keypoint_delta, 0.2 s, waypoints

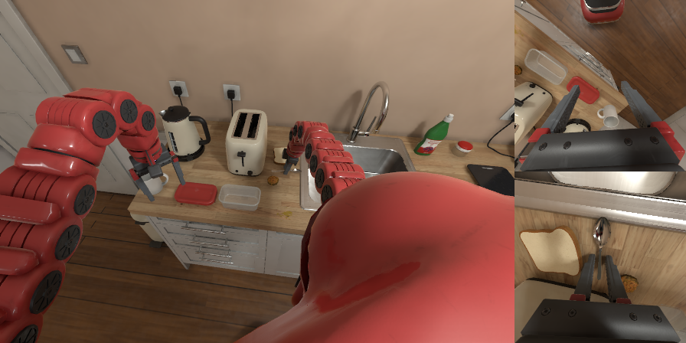R 132 752 660, -13 98 16, -10 15 -98, 20. L -254 496 364, 0 100 0, -79 0 -61, 80. Camera 771, 0 76 65, 100 0 0

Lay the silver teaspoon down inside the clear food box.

R499502499501499501501500501 L500500499500500501500500501
